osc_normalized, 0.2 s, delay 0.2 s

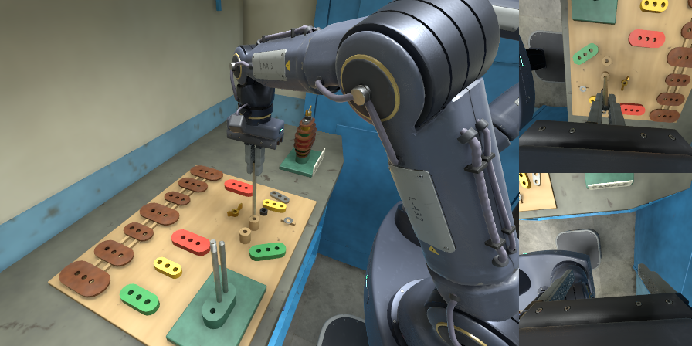R 199 -321 288, 0 0 -100, 0 -100 0, 110. L 472 36 197, 0 0 -100, 100 -1 0, 9. Base. Camera 250 502 534, 34 -76 -56, -91 -42 2

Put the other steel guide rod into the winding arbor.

[0.000, 0.000, 0.000, 0.000, 0.000, 0.000, -1.00, 0.046, 0.206, 0.028, 0.000, 0.000, 0.000, 0.99, 0.000, 0.000, 0.000]
